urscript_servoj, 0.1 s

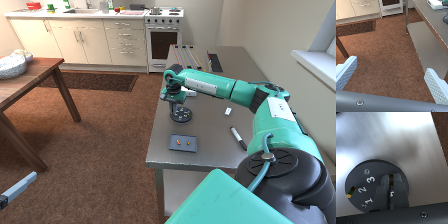R joints 51 69 -52 88 -103 91 -100, 565 -545 43, 0 -1 -100, 91 42 -1, 7. L joints 30 23 -23 133 -132 74 -14, 535 53 233, 58 -72 -38, -82 -50 -29, 110. Torso joints 585. Camera 115 -62 586, 55 -54 -64, -70 -71 0
servoj([0.8885, 1.2068, -0.9077, 1.5445, -1.8042, 1.5803, -1.7403]) # right
rq_move(240) # right
servoj([0.5225, 0.4081, -0.4030, 2.3167, -2.3013, 1.2852, -0.2460]) # left
rq_move(0) # left
set_torso([0.585])

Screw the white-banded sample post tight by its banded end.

servoj([0.8679, 1.2033, -0.8811, 1.5475, -1.8154, 1.5831, -1.2457]) # right
rq_move(246) # right
